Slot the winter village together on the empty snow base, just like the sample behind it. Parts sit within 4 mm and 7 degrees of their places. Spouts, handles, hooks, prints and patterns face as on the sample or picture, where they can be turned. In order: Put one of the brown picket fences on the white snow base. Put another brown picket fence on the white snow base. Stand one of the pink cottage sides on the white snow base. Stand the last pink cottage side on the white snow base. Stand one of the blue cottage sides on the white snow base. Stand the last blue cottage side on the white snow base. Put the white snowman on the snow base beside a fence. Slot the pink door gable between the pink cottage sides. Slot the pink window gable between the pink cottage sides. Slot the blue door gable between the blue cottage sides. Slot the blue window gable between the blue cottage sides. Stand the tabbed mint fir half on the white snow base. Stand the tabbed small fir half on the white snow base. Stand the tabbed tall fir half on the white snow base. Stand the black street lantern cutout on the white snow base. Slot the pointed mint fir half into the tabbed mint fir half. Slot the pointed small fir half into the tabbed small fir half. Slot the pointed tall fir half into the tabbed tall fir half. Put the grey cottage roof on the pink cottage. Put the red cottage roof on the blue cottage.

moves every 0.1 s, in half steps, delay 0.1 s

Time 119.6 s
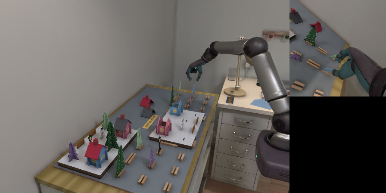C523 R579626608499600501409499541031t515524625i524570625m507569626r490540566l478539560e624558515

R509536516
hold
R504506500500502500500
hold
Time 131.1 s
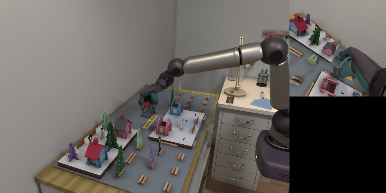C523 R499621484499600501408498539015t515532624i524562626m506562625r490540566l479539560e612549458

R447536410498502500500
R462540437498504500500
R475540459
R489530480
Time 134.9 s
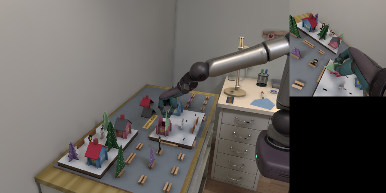C523 R523620474496600501409496541000t515539624i524552625m506553625r490541557l478541552e635541458

R598552515
R564560510502500502500
R536556505
R516538502
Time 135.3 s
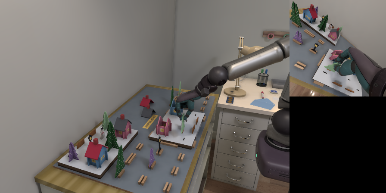C523 R540627477495600502409495541000t515539624i524552625m506553625r490542556l478542551e649540467

hold
hold
hold
R502500500
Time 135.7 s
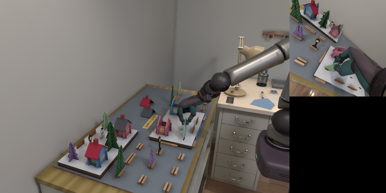C523 R542632477495600503409494541000t515539624i524552625m506553625r490542556l478542551e649540466

hold
R502500500498500502500
R500504502494502504500
R500508504488504506500
R500510504
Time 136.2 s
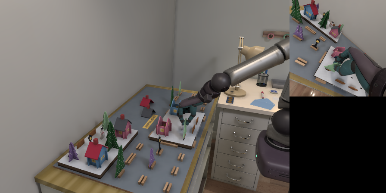C523 R542632477494600501409494542000t515539624i524552625m506553625r490542556l478542551e649540466

R502512504
R502514502
R502516502
hold
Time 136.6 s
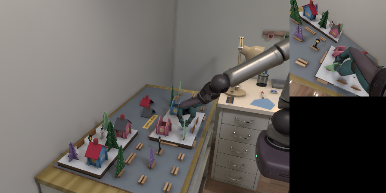C523 R541634477492600498410494543000t515539624i524552625m506553625r490542556l478542551e648540466

hold
hold
hold
R502508500
R502516500
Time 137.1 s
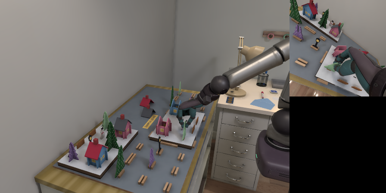C523 R541635477492600498410494543000t515539624i524552625m506553625r490542556l478542551e647540465

R502522500
R502524502t501515494i498491496m500495498r500501500
R502520502
hold
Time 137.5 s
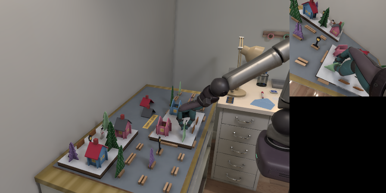C523 R541638477492600497410494543000t515539624i524552625m506553625r490542556l478542551e646540464

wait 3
R502506500t501511496i498493497m500496498
R502502500t500504499i499498499m500499499
Rt500499500i500501500m500501500
R502498502t500497500i500503500m500503500
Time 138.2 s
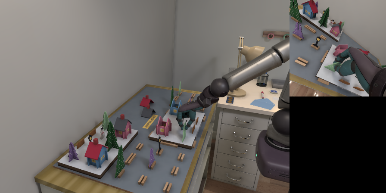C523 R541638477492600497410494543000t514539623i524553625m507554625r490543556l478542551e645540464

R502484502t500495500i500505500m500505500
R502464500t501484500i501518500m500516500r500500503l500498504
R498438496t501487500i500515500m500513500r500499504l500499503
R490422488t501492500i500510500r500498507l501498506
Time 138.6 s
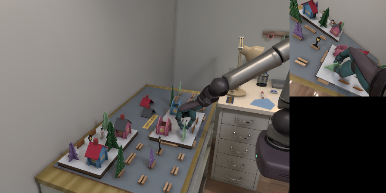C523 R541636477492600498410494543013t514532624i524560625m507561625r490543557l478541551e646540465

R467424463504498506500l501500503
R442438434508498510500t500500501r500501503l500500503
R419462409511498518500r500500502l500500502
R407482397513500524500r500500502e434506436
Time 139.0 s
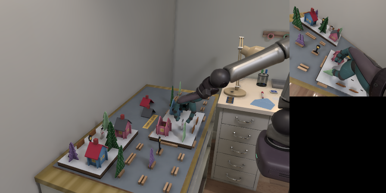C523 R537625473490599499410491542031t515524624i524570625m507569625r490541563l478540557e649540466

R401498391511500520500
R397504389508498510500l500500501
R395512393500498492500r500499501
R395520397493500478500
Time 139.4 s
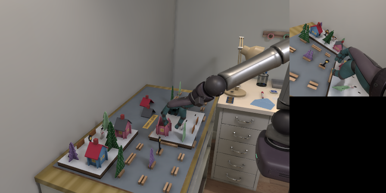C523 R522624457481598505411480541031t515524625i524570625m507569625r490541565l478540558e637541456

R407532409489500470500
R420542421489498470500l501499501
R446548444491498478500
R467546465494498486500
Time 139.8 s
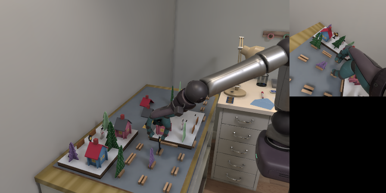C523 R507628442494600502409493542031t515524625i524570625m507569625r490540566l478539559e619548446

R485532482
hold
hold
hold
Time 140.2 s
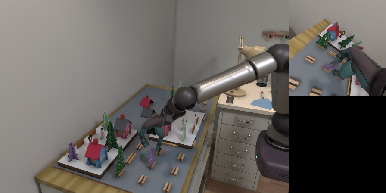C523 R502634437500600500409500541031t515524625i524570625m507569625r490540566l479539560e611552443

hold
R502520504t500506500i500495500m500496500
R500538504
R500548504t500506500i500495500m500496500
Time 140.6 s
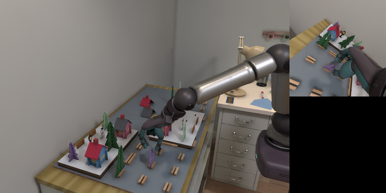C523 R502635437500600500409500541026t515527625i524568625m507567625r490540566l479539560e611552443

R502542502t500505500i500495500m500496500
R502528502t500504500i500495500m500496500
Rt500505500i500495500m500496500
Rt500505500i500494500m500496500
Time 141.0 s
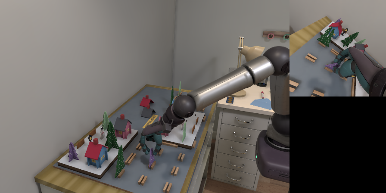C523 R502642437500600500409500541014t515533625i524561625m507562625r490540566l479539560e609554442

Rt500505500i500494500m500496500
Rt500505500i500494500m500495500
R504498500t500505500i499494500m500495500
Ri499495500m500495501
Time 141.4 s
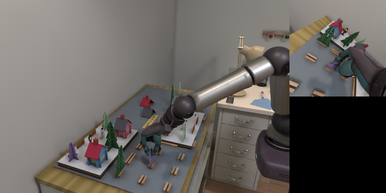C523 R502642438500600500409500541003t515538625i524555626m507557625r490540566l479539560e609554442

Rt500500499i499499499m500495500
Rt500504499i499496499m500499500
R502496500t501512496i499494498m499498498r500500499l500501499
R502482500t501519494i498491497m499496497r500500497l500500497
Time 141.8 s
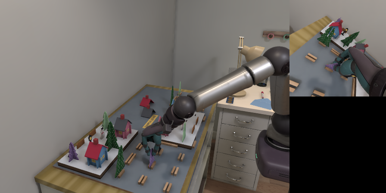C523 R502642437500600500409500541001t515538625i524554626m507554626r490540566l479539560e609554442

R504464500t502521492i498489495m499493495l501500497
R508434506r500500497l501500497
R512412514t502519493m500492496r500500497l501501497
R525394535502500500500r500500497
